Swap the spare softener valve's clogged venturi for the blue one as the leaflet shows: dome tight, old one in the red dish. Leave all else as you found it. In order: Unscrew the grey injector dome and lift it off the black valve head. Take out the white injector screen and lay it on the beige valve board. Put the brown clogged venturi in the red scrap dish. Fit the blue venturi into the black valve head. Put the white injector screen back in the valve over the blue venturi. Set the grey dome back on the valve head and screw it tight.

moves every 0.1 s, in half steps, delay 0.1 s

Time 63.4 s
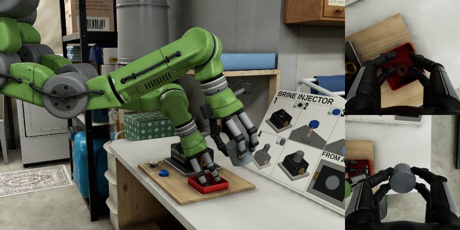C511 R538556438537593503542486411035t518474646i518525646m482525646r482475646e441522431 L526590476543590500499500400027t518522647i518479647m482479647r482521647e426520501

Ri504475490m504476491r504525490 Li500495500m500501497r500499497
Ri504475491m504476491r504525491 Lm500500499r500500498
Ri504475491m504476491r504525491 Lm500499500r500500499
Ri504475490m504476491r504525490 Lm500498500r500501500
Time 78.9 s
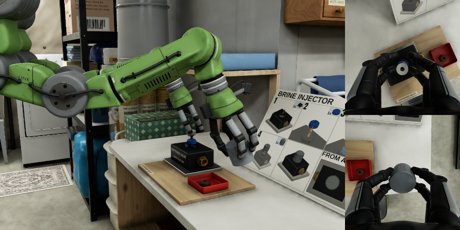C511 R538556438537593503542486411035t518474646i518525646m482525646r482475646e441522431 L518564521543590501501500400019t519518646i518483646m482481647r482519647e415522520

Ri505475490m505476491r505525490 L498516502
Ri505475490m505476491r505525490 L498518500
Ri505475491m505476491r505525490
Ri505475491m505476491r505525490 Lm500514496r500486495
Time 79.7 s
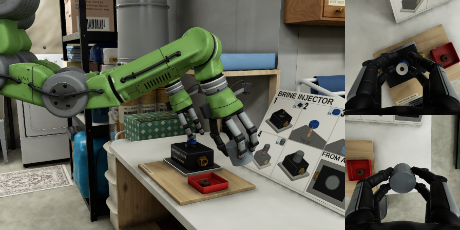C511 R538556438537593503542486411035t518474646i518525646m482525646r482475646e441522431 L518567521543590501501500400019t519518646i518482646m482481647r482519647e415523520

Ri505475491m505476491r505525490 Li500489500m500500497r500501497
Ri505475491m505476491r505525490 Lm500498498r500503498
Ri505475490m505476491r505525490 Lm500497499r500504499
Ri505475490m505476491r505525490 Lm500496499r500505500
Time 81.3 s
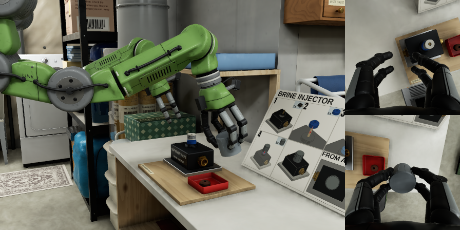C511 R533555455530595504557485419035t518474646i518525646m482525646r482475646e442520435 L496556541541591507512502401042t519529646i518471646m482471646r482529646e401524524

R469498608495470514500t499520492i505471488m505472489r505529488 L422496572504488504500
R467498606495470514500t499523491i505468486m505468487r505532486 L428502564502490504500
R467498608495470514500t499525489i505464483m505465484r505536483 L448504548502492504500
R469500606495470514500t499525490i505464484m505465484r505535483 L472504524
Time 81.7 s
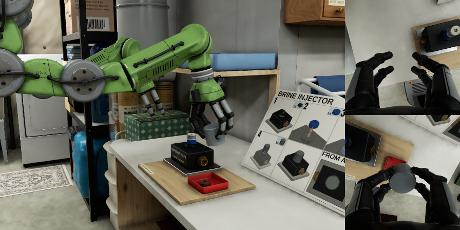C511 R528555474522598505572487432034t518475646i518525646m482525646r482475646e445516443 L483555554538592511519504402042t519529646i518471646m482471646r482529646e390525525

R471500606495470514500i505464483m505465484r505535483
R471502606495470514500t499524490i505464484m505465484r505535484
R469502606495470512500i505464484m505465484r505535484
R467504606495470512500i505464484m505465484r505535484
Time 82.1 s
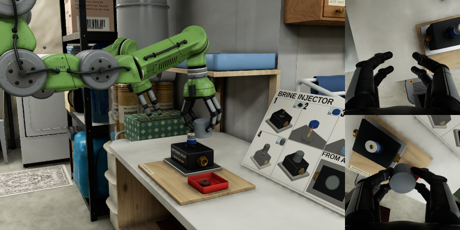C511 R521556499510599503587493452034t519475645i518525646m482525646r482475645e451510454 L480556557537592513521505402042t519529646i518471646m482471646r482529646e388525525

R469504602495472512500i505464484m505465484r505535484
R472506592495474512500i505464484m505465484r505535484
R480506567497480508500i505464484m505465484r505535484
R489504531i505464484m505465484r505535484
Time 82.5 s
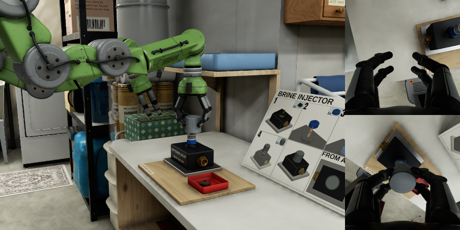C511 R515557519501600499595499470034t519475645i518525646m482525646r482475645e456503467 L480556558537592513521505402042t519529646i518471646m482471646r482529646e388525525

Ri505464484m505465484r505535484
Rt498518493i505472489m505473489r505527489
Rt499516495i505475491m505476491r505524491
Ri505475491m505476491r505524491
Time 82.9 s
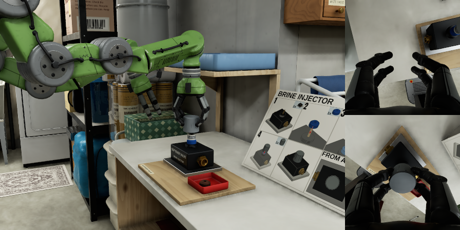C511 R514558521500600499596500472034t518475645i518525646m482525646r482475645e457502470 L480556557537592513521505402042t519529646i518471646m482471646r482529646e388525525

Ri505475491m505475491r505525491
R500500498i505475491m505476491r505525491 L500500498
R500500498i505475491m505476491r505525491
Ri505475491m505476491r505525491
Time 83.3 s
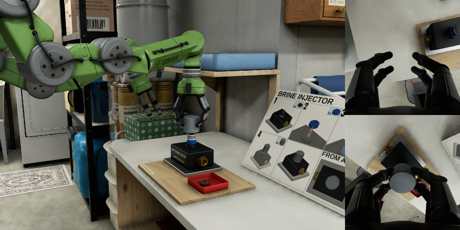C511 R515558521500600499596500472035t519474646i518525646m482525646r482475646e457502470 L480556557537592513521505402042t519529646i518471646m482471646r482529646e388525525

Ri505475491m505476491r505525491
Ri505475491m505476491r505525491
R498502498i505475491m505476491r505525491
R498524496502500500500i505475491m505476491r505525491
R498546496i505475491m505476491r505525491
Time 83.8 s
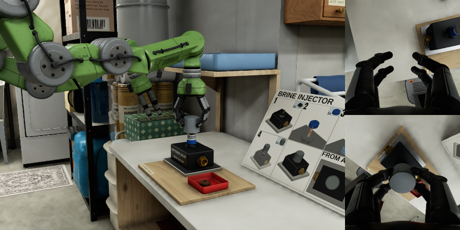C511 R515559521500600500596500472035t519474646i518525646m482525646r482475646e457502470 L480556557537592513521505402042t519529646i518471646m482471646r482529646e388525525

R496552496i505475491m505476491r505525491
R498540498t499519493i505473489m505474490r505527489
R498530498t499517494i505475491m505476491r505525491
R498520498i505475491m505476491r505525491
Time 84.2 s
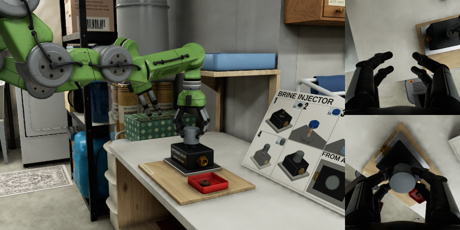C511 R515569521500600500596500472035t519474646i518525646m482525646r482475646e457507469 L480556557537592513521505402042t519529646i518471646m482471646r482529646e389525525

R498510498i505475491m505476491r505525491
Rt499518493i505473489m505474490r505527489
Rt499521492i505469487m505470488r505530487
R498506500500500502500t499524491i505466485m505467486r505534485
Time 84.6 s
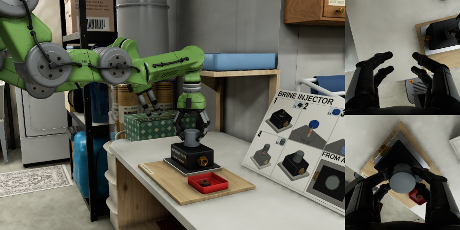C511 R515570521501600501596500472035t519475646i518525646m482525646r482475645e457508469 L480556557537592513521505402042t519529646i518471646m482471646r482529646e389525525

Rt499525490i505464483m505465484r505535484
Ri505464484m505465484r505535484
R496506498500508500500i505464484m505465484r505535484
R496506498500546500500i505465484m505465485r505535484
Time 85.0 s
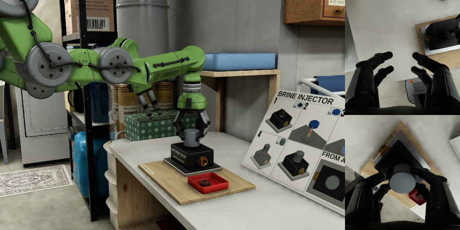C511 R515570521500600501596500471034t519475646i518525646m482525645r482475645e457508469 L480556557537592513521505402042t519529646i518471646m482471646r482529646e389525525

R496506500500586502500i505465484m505465485r505535484
R498506500500610502500i505465484m505465485r505535484
R498506500500616502500i505464484m505465485r505535484
R498506500500616502500i505465484m505465485r505535484
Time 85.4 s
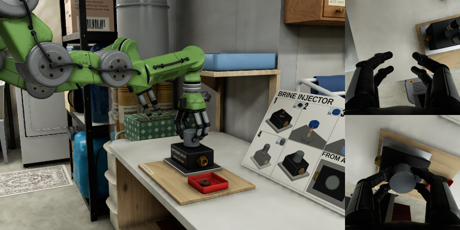C511 R515570521500600500563500422034t519475645i518525646m482525645r482475645e457510469 L480556557537592513521505402042t519529646i518471646m482471646r482529646e389525525

R498506500500616502500i505465484m505465485r505535484
R498506500500616500500i505464484m505465484r505535484
R496506498500616500500i505464484m505465484r505535484
R498506498500616502500i505464484m505465484r505535484
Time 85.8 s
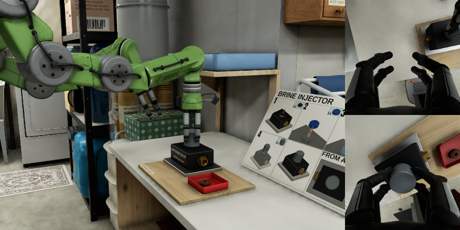C511 R515570521501600500487500401034t519475645i518525646m482525645r482475645e457514470 L480556557537592513521505402042t519529646i518471646m482471646r482529646e389525525

R498506500500616502500i505464484m505465485r505535484
R498504500500616502500i505464484m505465485r505535484
R496504500500616500500i505464483m505465484r505535484
R498506500500614500500i505464483m505465484r505535484
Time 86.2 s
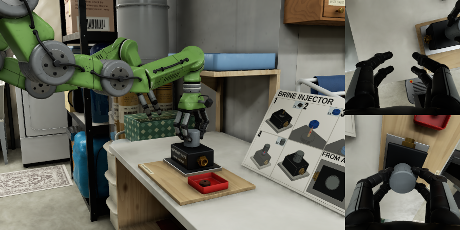C511 R515570521500600500419500442034t519475645i518525646m482525645r482475645e457516470 L480556557537592513521505402042t519529646i518471646m482471646r482529646e389525525

R498506498500616502500i505464483m505465484r505535484
R498504498500616502500i505464484m505465485r505535484
R498504498500616500500i505464484m505465485r505535484
R498504500500616500500t498524490i505464483m505465484r505535484
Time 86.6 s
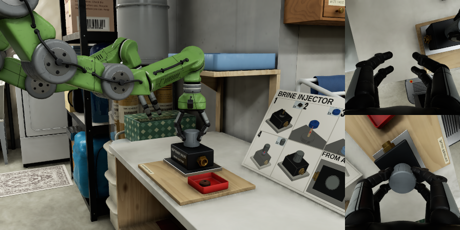C511 R515570521500600500400500509034t519475645i518525646m482525645r482475645e458519470 L480556557537592513521505402042t519529646i518471646m482471646r482529646e389525525

R498504498500616502500i505464483m505465484r505535484
R498504498500616502500i505464484m505466485r505535484
R498504500500616500500i505465484m505465484r505535484
R496504500500616500500i505465483m505465484r505535484
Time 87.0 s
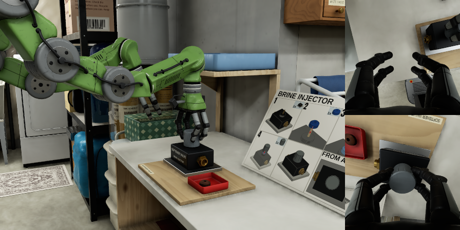C511 R515570521500600500447500585034t518475645i518525646m482525645r482475645e458521470 L480556557537592513521505402042t519529646i518471646m482471646r482529646e389525525

R498504498500616500500i505465484m506466485r505535484
R498504498500616502500i505465484m506466484r505535484
R498504498500616502500i505465484m506465484r505535484
R498504498500616500500i505465484m506466484r505535484
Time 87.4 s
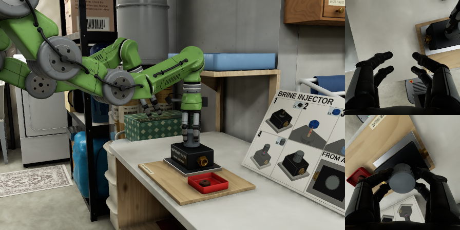C511 R515570521500600500525500597034t518475645i518525646m482525645r482475645e458522470 L480556557537592513521505402042t519529646i518471646m482471646r482529646e389525525

R496504498500608500500i505465484m506466485r505535484
R496504498500570500500i505465484m506466484r505535484
Ri505465484m505465484r505535484
R498504498500506500500i505465484m505465484r505535484
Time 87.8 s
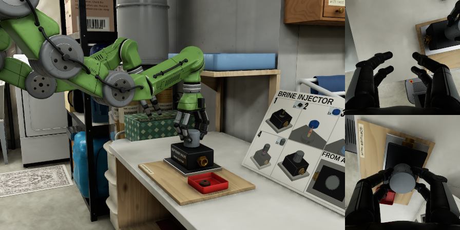C511 R515570521500600500576500565034t518475645i518525646m482525645r482475645e458524470 L480556557537592513521505402042t519529646i518471646m482471646r482529646e389525525

Ri505465484m505465484r505535484
Ri505465484m505466484r505535484
Rt499519494i503473490m503473490r503527490
Rt500506499i502490498m502490498r502510498
Rt500499500i500501500m500500501r500500501
Rt500499500i500501500m500501500r500499500
R496506498t499499500i500502500m500502500r500499500
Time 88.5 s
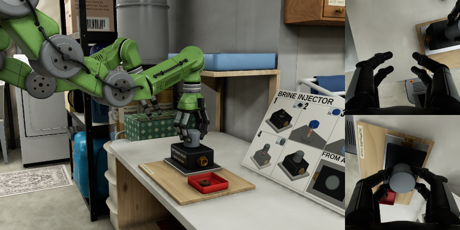C511 R515570521500600500576499564037t519473646i518526646m482526646r482473646e458524470 L480556557537592513521505402042t519529646i518471646m482471646r482529646e389525525

Rt499498500i500502500m500502500r500499500
Rt500496500i500505500m500505500r500496500
Rt500494500i500506500m500506500r500495500
Rm500506500r500494500
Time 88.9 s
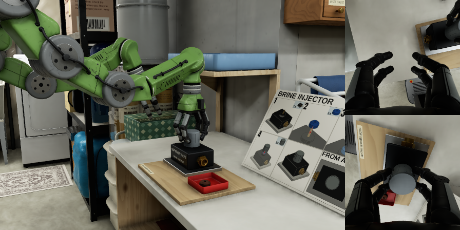C511 R515571521500600500577500564044t518470646i518530646m482530646r482470646e458524470 L480556557537592513521505402042t519529646i518471646m482471646r482529646e389525525

Rt500498500m500503500r500497500
R498498498500494500500
R498498498500458500500i500500501
R498498498500418500500t500500501
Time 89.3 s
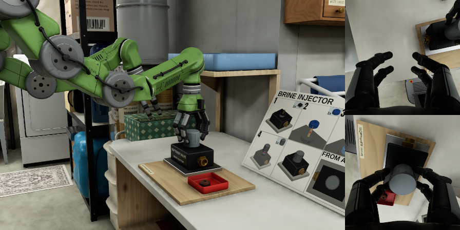C511 R514571521500600500574500568051t518466646i518533646m482534646r482466646e458524470 L480556557537592513521505402042t519529646i518471646m482471646r482529646e388525525

R498498498500396500500
R500498500500392500500
R498498498500392500500
R496498498502394500500
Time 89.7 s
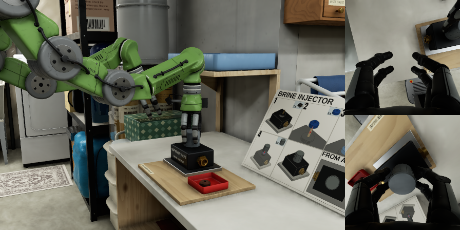C511 R515571521500600500510500599051t518466647i518533647m482534646r482466646e458523470 L480556557537592513521505402042t519529646i518471646m482471646r482529646e389525525

R498498498502394500500
R500498498500392500500
R498500498500392498500
R498498500500392498500
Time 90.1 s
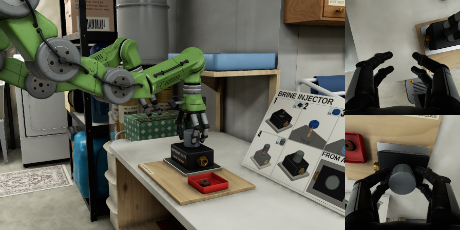C511 R515571521500600500438500579051t518466647i518533647m482534646r482466646e458522470 L480556557537592513521505402042t519529646i518471646m482471646r482529646e389525525

R498498500500392500500
R498498498500392500500
R498500498500392500500
R498498498500394498500
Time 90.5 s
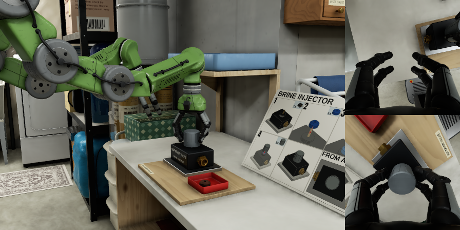C511 R515571521499600500403499523051t518466647i518533647m482534646r482466646e458520470 L480556557537592513521505402042t519529646i518471646m482471646r482529646e389525525

R498496498502392498500
R496498498502392500500
R498500498500392500500
R498498498500394498500
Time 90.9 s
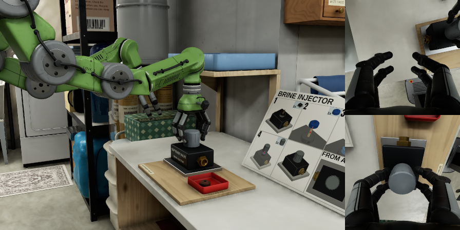C511 R514571521500600500419500441051t518466647i518533647m482534646r482466646e457518470 L480556557537592513521505402042t519529646i518471646m482471646r482529646e389525525

R498498498500392498500
R498498498500392500500
R498498498500392500500
R500498498502394500500
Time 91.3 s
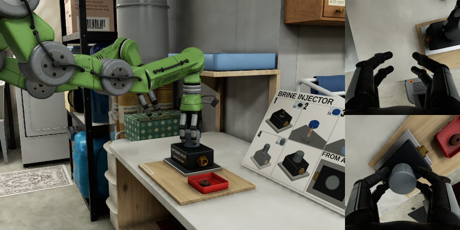C511 R514571521500600500483500401051t518466647i518533647m482534646r482466646e457516470 L480556557537592513521505402042t519529646i518471646m482471646r482529646e389525525

R498500498502394500500
R498498498500400498500
R498498498500434498500e500480500 Le502502500
R498498498500474500500
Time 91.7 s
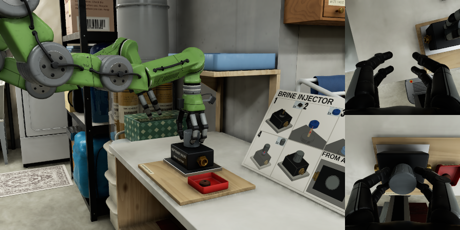C511 R515571521500600500552500415051t518466647i518533647m482534646r482466646e457513469 L480556557537592513521505402042t519529646i518471646m482471646r482529646e389525525

hold
hold
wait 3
R496496500
hold
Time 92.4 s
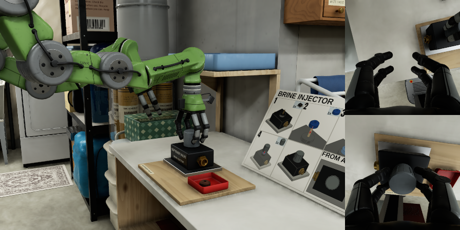C511 R515571521500600500556500417051t518466647i518533647m482534646r482466646e457511469 L480556557537592513521505402042t519529646i518471646m482471646r482529646e389526525

hold
hold
Rt500506500i500494500m500495501r500505501
Rt500512500i500489500m500489501r500511501
Rt500503499i500498499m500499500r500501500
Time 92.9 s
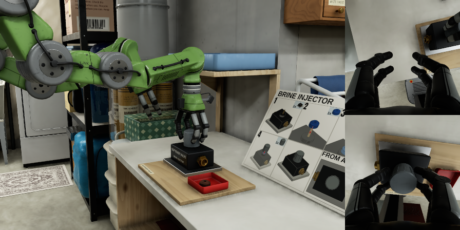C511 R514571521500600500556500417049t518467647i518533647m482533646r482467646e457511469 L480556557537592513521505402042t519529646i518471646m482471646r482529646e389526525

Rt500506498i500489497m500490497r500510497
Rt500513495i500478492m500480493r500519493
R498498498t500519493i500470489m500472490r500527490
R498498498500522500500t500521492i500468487m500470488r500528489
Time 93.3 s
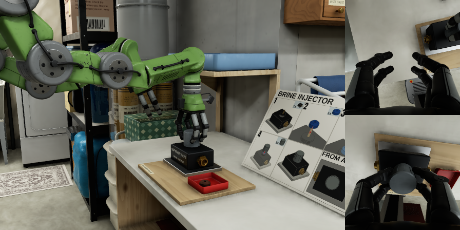C511 R514571521500600500556500417039t518473646i518528646m482527646r482474645e457511469 L480556557537592513521505402042t519529646i518471646m482471646r482529646e389526525

R498496498500562500500t500523491i500466486m500468487r500531487
R498496498500594500500t500517494i500474491m500477492r500523492
R498496498500608500500t500518494i500473490m500476491
R498496498500608500500t500520492i500470488m500473489r500527489
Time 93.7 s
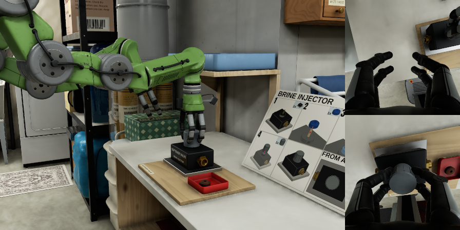C511 R514571521500600500522500402036t519474646i518526646m482526646r482475645e457513469 L480556557537592513521505402042t519529646i518471646m482471646r482529646e389526525

R498496498500608500500t499523491i500466486m500469487r500531487
R498496498500608500500t499524490i500465484m500467485r500533485
R498496498500608500500
R498496498500608500500m500468486
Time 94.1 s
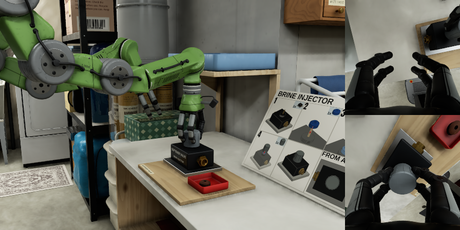C511 R514571521500600501448500415036t519474646i518526646m482525645r482475645e457516469 L480556557537592513521505402042t519529646i518471646m482471646r482529646e388526525

R498496498500608500500
R498496498500608500500
R498496498500608500500 Le500492500
R498496498500608502500
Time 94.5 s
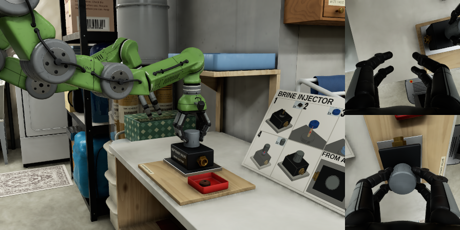C511 R515571521500600501403501475036t519474645i518526646m482525645r482475645e457518469 L480556557537592513521505402042t519529646i518471646m482471646r482529646e388526525

R498496498500608502500
R496496498500608500500
R496496498500608500500
R496496498500608500500
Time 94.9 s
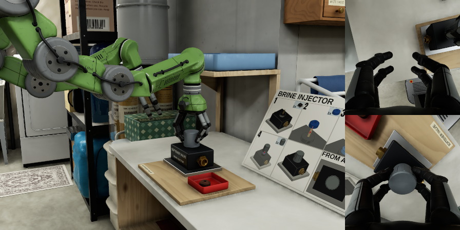C511 R515571521500600500413500550036t519474645i518526646m482525645r482475645e457520470 L480556557537592513521505402042t519529646i518471646m482471646r482529646e388525525

R496496498500608502500
R496496498500608502500
R496496498500608500500
R496496498500606500500
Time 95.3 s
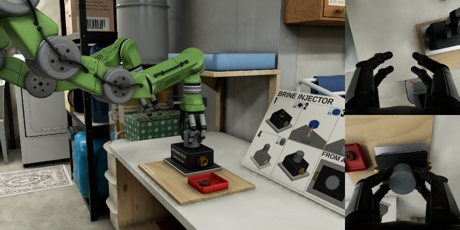C511 R515571521500600500473500596036t519474645i518526646m482525645r482475645e458521470 L480556557537592513521505402042t519529646i518471646m482471646r482529646e388525525

R496496498502608500500
R498496498502608500500
R498496498500608500500
R498496500500584500500
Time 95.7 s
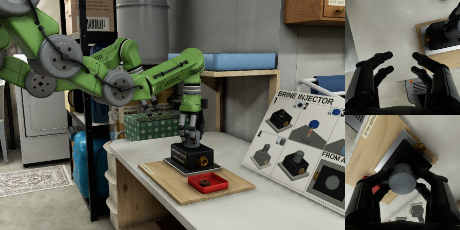C511 R515571521500600500547500588036t519474645i518526646m482525645r482475645e458523470 L480556557537592513521505402042t519529646i518471646m482471646r482529646e388525525

R498496500500544500500
hold
hold
Rt499516495i501476491m501478492r501522492
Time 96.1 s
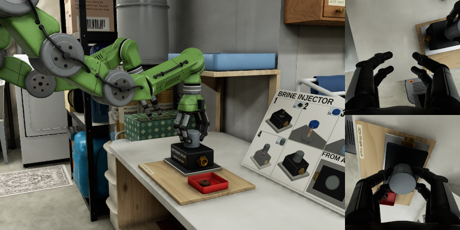C511 R515572521500600500577500564036t519474645i518526646m482525645r482475645e458523470 L480556557537592513521505402042t519529646i518471646m482471646r482529646e388525525

Rt500506499i500491498m500492498r500508498 L498498500
Rt500499500i500501500m500501500r500499500
Rt500499500i500501500m500501500
Rt500499500i500501500m500502500r500499500
Rt500499500i500502500m500502500r500499500
Rt500497500i500504500m500503500r500497500
Rt500497499m500503500
Ri500502500m500502500
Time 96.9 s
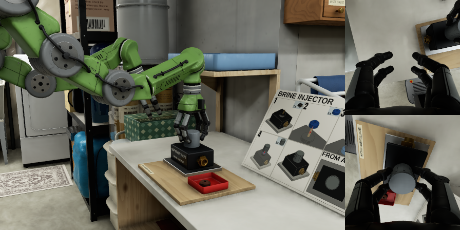C511 R515571521500600500576500564043t519470646i518530646m482529646r482471646e458523470 L480556557537592513521505402042t519529646i518471646m482471646r482529646e388525525

hold
R498498498500494500500m500501500r500499500
R498498498500458500500t500499501i500501500m500502500r500498500
R498498498500418500500
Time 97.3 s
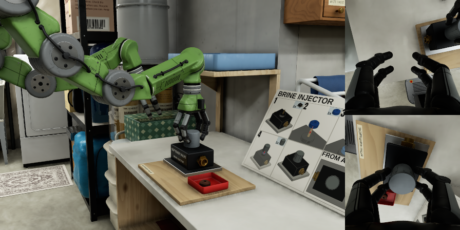C511 R515571521500600500576500565047t519468645i518532646m482531646r482470646e458523470 L480556557537592513521505402042t519529646i518471646m482471646r482529646e388525525

R498500498500396500500m500502501r500498501
R498498498502392500500t500499501
R498498498500392500500i500501501r500499501
R498498498500392500500
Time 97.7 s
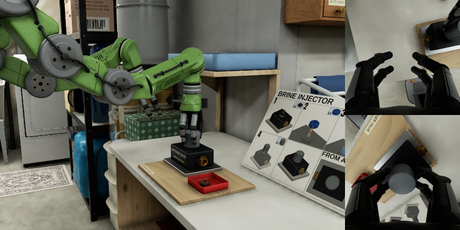C511 R515571521500600500520500598049t519467646i518532646m482533646r482467646e458522470 L480556557537592513521505402042t519529646i518471646m482471646r482529646e388525525

R498498498500392500500
R498498498500392500500
R498498498500394498500
R498498498502394498500
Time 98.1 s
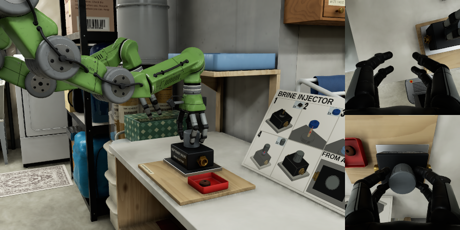C511 R515571521500600500446500584051t519466647i518533647m482533647r482467647e458521470 L480556557537592513521505402042t519529646i518471646m482471646r482529646e388525525

R498498498502392500500
R498498498500392500500
R498500498500392498500
R498498498500392498500
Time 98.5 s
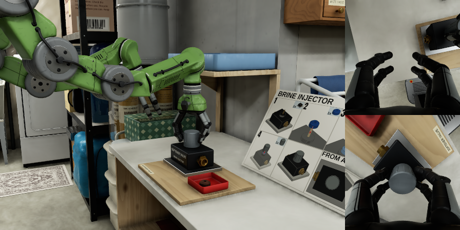C511 R515571521500600501403500523051t519466647i518533647m482533647r482467647e457520470 L480556557537592513521505402042t519529646i518471646m482471646r482529646e388525525

R498498498500392500500
R498498498500392500500
R498498498500394500500
R498498498500394498500
